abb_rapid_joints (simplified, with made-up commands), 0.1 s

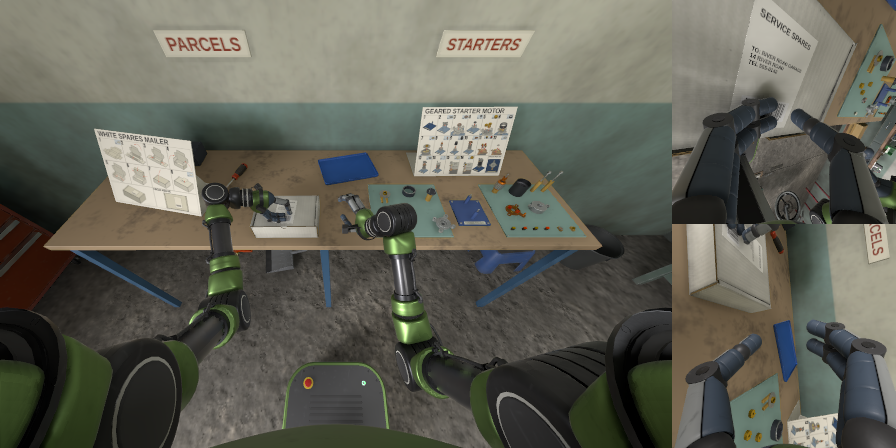R joints -12 8 124 19 -102 -6, 597 -26 1030, 79 53 -31, 36 0 93, 50, tips 0 -34 146, 12 33 146, -12 33 147. L joints 16 25 85 76 -95 107, 643 190 945, 18 -54 -82, 19 -80 57, 14, tips 0 16 145, 12 -15 146, -12 -14 146. Torso joints 592. Base. Head 0 53. Camera 108 1 1590, 60 0 -80, 0 -100 0
T_ROB_R: MoveAbsJ [-11.8,7.9,123.5,19.0,-102.2,-6.2], v10, fine, tool0;
T_ROB_R: g_MoveTo 49.5;
T_ROB_R: Set_thumb [0.0,-33.9,145.5];
T_ROB_R: Set_index [11.5,32.8,146.4];
T_ROB_R: Set_middle [-11.5,32.7,146.6];
T_ROB_L: MoveAbsJ [16.1,24.9,84.7,75.9,-95.2,106.6], v10, fine, tool0;
T_ROB_L: g_MoveTo 13.8;
T_ROB_L: Set_thumb [0.0,16.4,145.2];
T_ROB_L: Set_index [11.5,-14.9,146.1];
T_ROB_L: Set_middle [-11.5,-14.2,146.3];
Set_torso [591.6];
Set_base [0.0,0.0,0.0];
Set_head [0.0,52.6];

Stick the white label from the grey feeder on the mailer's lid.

T_ROB_R: g_MoveTo 49.8;
T_ROB_R: Set_thumb [0.0,-34.0,145.5];
T_ROB_R: Set_index [11.5,33.4,146.3];
T_ROB_R: Set_middle [-11.5,33.0,146.7];
T_ROB_L: MoveAbsJ [16.1,25.1,85.2,76.0,-95.4,107.3], v20, fine, tool0;
T_ROB_L: g_MoveTo 15.2;
T_ROB_L: Set_thumb [0.0,16.6,145.3];
T_ROB_L: Set_index [11.5,-16.1,146.5];
T_ROB_L: Set_middle [-11.5,-16.2,146.3];
Set_base [-0.1,0.0,0.0];
